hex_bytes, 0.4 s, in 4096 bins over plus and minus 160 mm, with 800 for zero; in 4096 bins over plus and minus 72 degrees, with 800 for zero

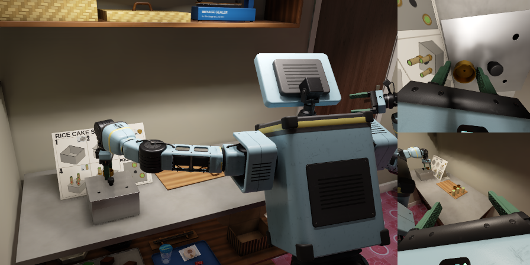R 709 406 1383, -90 25 35, 26 -34 90, 110. L -367 709 1224, 0 100 0, 10 0 -100, 59. Base. Camera 1642, 1 38 92, 100 -4 0

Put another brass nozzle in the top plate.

8008008008008008000008267E767B8008007D4772800800800
